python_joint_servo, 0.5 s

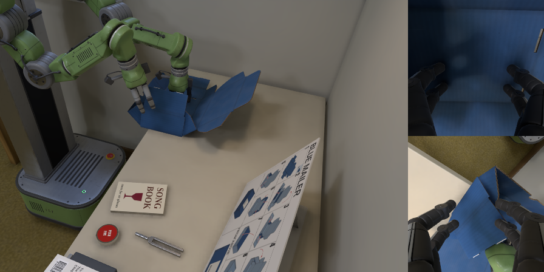R joints -7 3 17 107 71 -150 -53, 494 -112 117, 21 16 -96, -59 80 1, 60, tips 19 -38 147, 18 38 147, -18 40 147, -18 -38 147. L joints -19 20 29 47 39 -116 -31, 569 26 17, 1 0 -100, -1 100 0, 96, tips 18 56 146, 18 -56 147, -18 -56 147, -18 56 147. Torso joints 691. Base. Camera 922 -951 802, -18 72 -67, 95 30 6
right.servo_j([-0.123, 0.044, 0.305, 1.873, 1.235, -2.626, -0.920])
right.gripper.move(0.060)
right.move_thumb(0.019, -0.038, 0.147)
right.move_index(0.018, 0.038, 0.147)
right.move_middle(-0.018, 0.040, 0.147)
right.move_ring(-0.018, -0.038, 0.147)
left.servo_j([-0.338, 0.345, 0.507, 0.816, 0.678, -2.032, -0.545])
left.gripper.move(0.096)
left.move_thumb(0.018, 0.056, 0.146)
left.move_index(0.018, -0.056, 0.147)
left.move_middle(-0.018, -0.056, 0.147)
left.move_ring(-0.018, 0.056, 0.147)
torso.move(0.691)
base.move(0.000, 0.000, 0.000)

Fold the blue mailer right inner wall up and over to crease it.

right.servo_j([-0.135, -0.178, 0.967, 1.477, 1.285, -2.883, -0.789])
right.gripper.move(0.095)
right.move_thumb(0.019, -0.055, 0.147)
right.move_index(0.018, 0.056, 0.147)
right.move_middle(-0.018, 0.065, 0.145)
right.move_ring(-0.018, -0.056, 0.147)
left.servo_j([-0.329, 0.338, 0.510, 0.815, 0.685, -2.040, -0.553])
left.gripper.move(0.088)
left.move_index(0.018, -0.048, 0.148)
left.move_ring(-0.018, 0.048, 0.148)
